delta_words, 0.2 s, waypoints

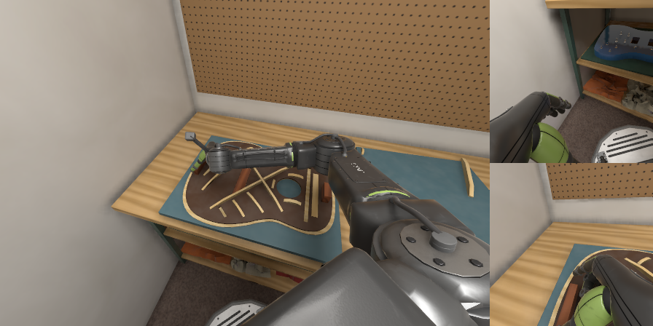R -172 493 502, -64 75 20, 29 0 96, 63, tips 15 -7 124, 15 100 125, 6 43 74, -10 40 66, -21 39 59. L -254 660 -76, 37 92 11, 59 -14 -80, 96, tips 15 12 123, 21 -106 124, 4 -106 125, -13 -107 122, -28 -104 102. Base. Head -29 46. Camera 1433, 0 72 70, 100 0 0

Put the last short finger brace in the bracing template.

R up 21 tipaway 0 open 1t500500500i500501500m500500500l500500500 L right 0t500500500 B500500500 E501500
